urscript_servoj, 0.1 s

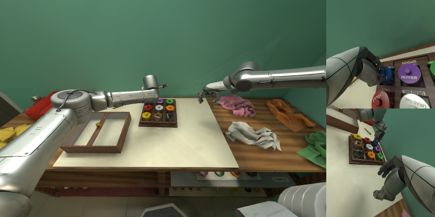R joints 96 93 -104 124 92 -33 10, 578 -341 173, 0 0 -100, 77 64 0, 50, tips 13 17 134, 26 84 135, 7 84 135, -11 44 71. L joints 81 22 -84 76 44 -77 96, 784 -15 84, 7 1 -100, -96 -29 -7, 5, tips 17 -40 133, 26 -63 135, 6 -60 134, -11 -47 60. Torso joints 660. Base. Camera 133 -15 566, 74 -12 -66, -16 -99 0
servoj([1.6747, 1.6167, -1.8234, 2.1643, 1.6057, -0.5706, 0.1706]) # right
rq_move(132) # right
set_thumb([0.013, 0.017, 0.134]) # right
set_index([0.026, 0.084, 0.135]) # right
set_middle([0.007, 0.084, 0.135]) # right
set_ring([-0.011, 0.044, 0.071]) # right
servoj([1.4175, 0.3899, -1.4604, 1.3287, 0.7677, -1.3462, 1.6838]) # left
rq_move(243) # left
set_thumb([0.017, -0.040, 0.133]) # left
set_index([0.026, -0.063, 0.135]) # left
set_middle([0.006, -0.060, 0.134]) # left
set_ring([-0.011, -0.047, 0.060]) # left
set_torso([0.660])
set_base([0.000, 0.000, 0.0000])

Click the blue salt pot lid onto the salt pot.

servoj([1.6753, 1.6099, -1.8214, 2.1530, 1.6196, -0.5739, 0.1603]) # right
rq_move(131) # right
set_thumb([0.013, 0.018, 0.134]) # right
set_index([0.025, 0.084, 0.135]) # right
servoj([1.4033, 0.3745, -1.4745, 1.3024, 0.7610, -1.3298, 1.6832]) # left
rq_move(255) # left
set_thumb([0.018, -0.054, 0.128]) # left
set_index([0.024, -0.054, 0.132]) # left
set_middle([0.006, -0.056, 0.132]) # left
set_torso([0.659])
